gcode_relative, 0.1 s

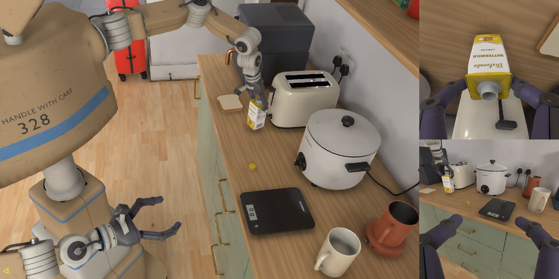R 428 32 213, 34 92 -18, 94 -34 0, 75, tips 0 -46 146, 0 45 147. L 341 691 129, 14 31 -94, -91 41 -1, 48, tips 0 32 145, 0 -32 146. Camera 786 -351 971, -39 61 -69, 81 58 5

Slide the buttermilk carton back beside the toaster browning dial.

T1 G91 G1 X0.0 Y0.0 Z0.0 A0.0 B0.0 C0.0 S75.7
T2 G91 G1 X-0.3 Y1.5 Z-5.8 A-0.2 B-0.3 C0.3 S33.0
